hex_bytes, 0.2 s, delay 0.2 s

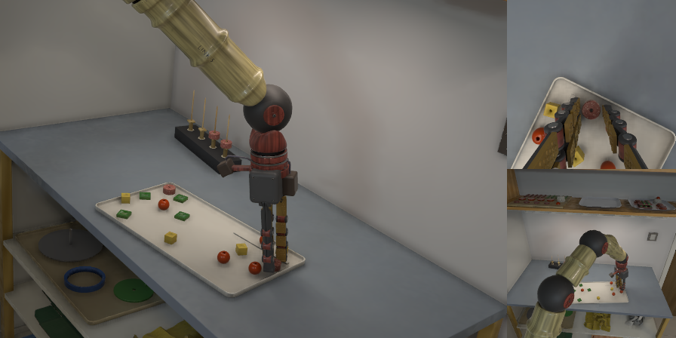R 112 663 1145, 15 99 -4, -26 0 -97, 32. Base. Camera 691, 5 40 92, 99 -12 0

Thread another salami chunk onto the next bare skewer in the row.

800800800800800800E81800800800
